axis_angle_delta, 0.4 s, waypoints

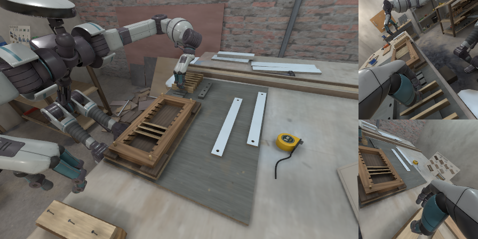R 656 -438 184, 0 0 -100, 86 51 0, 53, tips 21 21 153, 30 94 155, 6 95 155. L 614 280 53, 0 0 -100, -1 100 0, 1, tips 22 -48 152, 30 -69 154, 6 -69 155. Base. Camera 1013 -480 525, -38 66 -65, 89 44 -8

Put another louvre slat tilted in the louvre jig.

right position: 0.0 0.0 0.0; rotation: -0.03 -0.15 0.99 0.6; gripper: 5.3; thumb: 0.0 0.0 0.0; index: 0.0 0.0 0.0
left position: 0.2 -1.5 5.8; rotation: 0.92 -0.32 0.22 0.6; thumb: 0.2 -2.1 -0.8; index: 0.0 1.3 -0.6; middle: 0.0 0.8 -0.4
base: 0.0 0.0 0.0
